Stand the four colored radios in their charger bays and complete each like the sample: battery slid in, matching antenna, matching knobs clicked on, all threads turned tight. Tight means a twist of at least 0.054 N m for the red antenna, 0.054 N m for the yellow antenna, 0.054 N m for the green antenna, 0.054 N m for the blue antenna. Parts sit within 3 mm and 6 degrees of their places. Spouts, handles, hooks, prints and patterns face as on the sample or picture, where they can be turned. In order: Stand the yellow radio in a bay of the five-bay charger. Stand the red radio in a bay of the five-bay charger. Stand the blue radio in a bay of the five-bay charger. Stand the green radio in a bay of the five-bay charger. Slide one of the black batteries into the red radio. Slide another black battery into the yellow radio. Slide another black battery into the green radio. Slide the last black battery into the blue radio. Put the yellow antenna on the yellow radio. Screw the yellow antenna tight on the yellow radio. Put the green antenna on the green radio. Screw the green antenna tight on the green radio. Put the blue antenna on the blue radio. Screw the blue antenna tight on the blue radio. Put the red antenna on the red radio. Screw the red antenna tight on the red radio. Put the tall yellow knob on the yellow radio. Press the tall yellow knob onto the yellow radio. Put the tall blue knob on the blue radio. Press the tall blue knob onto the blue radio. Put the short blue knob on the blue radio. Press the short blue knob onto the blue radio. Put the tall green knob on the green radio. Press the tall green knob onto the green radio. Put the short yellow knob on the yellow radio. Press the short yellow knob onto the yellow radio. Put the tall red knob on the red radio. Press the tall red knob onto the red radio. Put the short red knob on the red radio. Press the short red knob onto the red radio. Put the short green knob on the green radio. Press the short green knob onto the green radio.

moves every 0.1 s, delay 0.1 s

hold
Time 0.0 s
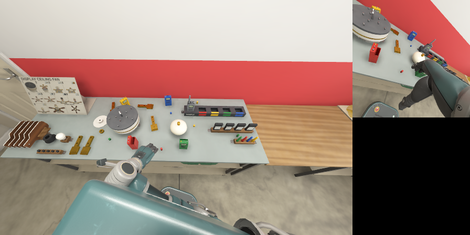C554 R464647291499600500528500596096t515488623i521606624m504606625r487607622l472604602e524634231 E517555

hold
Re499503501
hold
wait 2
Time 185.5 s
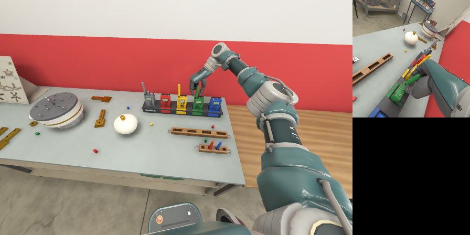C549 R529605382502599484401500486007t515531624i515564625m507544574r490540566l478539560e574561319 E491550

R499500498501502500500t500504500i501496500
R500500498500508500500t499504500i500496500
R500500499500517500500t500499500i500496500
R501500499500528500500t500501500i500499500e532502483
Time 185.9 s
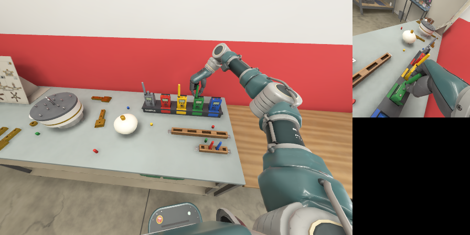C549 R529605382501599484400500495003t515534625i516560626m507544574r490540566l478539560e576561317 E491550

R501501499501538500500t501508498i501494498r500500499l501500499
R501501498501545500500t502514496i502489496m500500497r500500497l501500497
R501500498501548500500t502516494i502486494
R500499498500546500500m500500497r500500497l501500497
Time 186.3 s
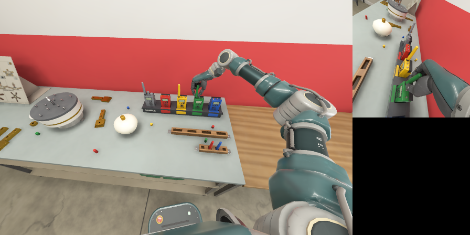C549 R530606382493599487413501549001t515536624i516559625m507544572r490540564l479539558e592562309 E491550

R500499498501543501500t502515495i502485495m500500497r500500497l501501497e520488484
R500499498501542501500m500500497
R500499498500542501500m500500497r500500497l500500498e507497493
R499499498500542500500m500500497l500500498
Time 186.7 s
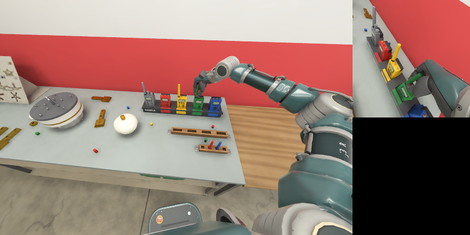C549 R530605382486599494458500591001t515536624i516559625m507544568r490540561l479540554e601557301 E491550

R499500498500545500500m500500497r500501497l500500498
R499500498501548500500
R499499498501550500500m500500497l500501499
R499499498500551500500r499501498e471500524
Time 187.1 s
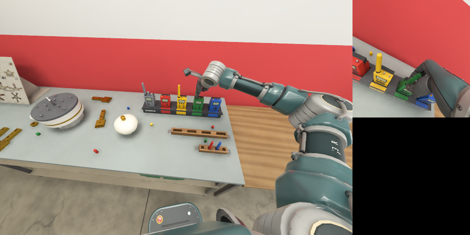C549 R530606382485599504523500597001t515536624i516559625m507544565r490541558l479540552e599559303 E491550

R499499498500552500500
R498499498500552500500
R498500498500552500500m500501499r500502499l500501499e454503526
R498500497499552500500e453490524
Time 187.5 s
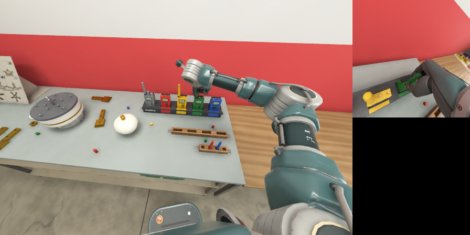C549 R530605382491599514583500556001t514536624i516558625m507544563r490542556l478541552e585559314 E491550

R498499497499547499500e457481519
R498499498500539499500e464480514
R499499499500524500500
hold
